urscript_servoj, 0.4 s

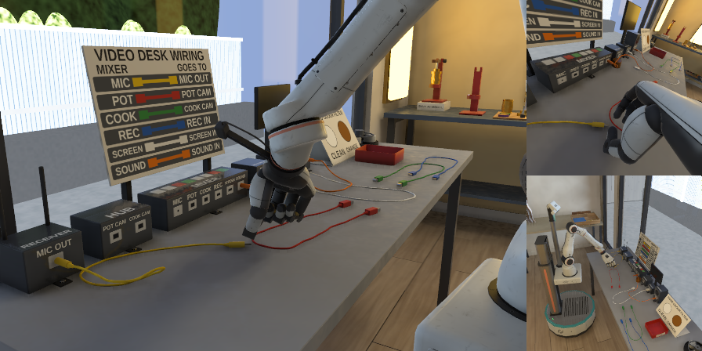R joints -23 8 133 -80 46 136, 564 78 37, 30 15 -94, 45 -90 0, 10, tips 25 45 154, 25 89 157, 9 62 105, -14 57 94, -30 55 84. Torso joints 394. Base. Camera -25 703 372, 65 -72 -25, -74 -67 0
servoj([-0.4068, 0.1433, 2.3131, -1.3899, 0.8013, 2.3782])
rq_move(237)
set_thumb([0.025, 0.045, 0.154])
set_index([0.025, 0.089, 0.157])
set_middle([0.009, 0.062, 0.105])
set_ring([-0.014, 0.057, 0.094])
set_little([-0.030, 0.055, 0.084])
set_torso([0.394])
set_base([0.000, 0.000, 0.0000])

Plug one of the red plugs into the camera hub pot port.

servoj([-0.3359, 0.1585, 2.3249, -1.5170, 0.5973, 2.3963])
set_index([0.025, 0.089, 0.156])
set_ring([-0.014, 0.057, 0.093])
set_little([-0.030, 0.055, 0.085])
set_base([0.000, 0.000, 0.0001])
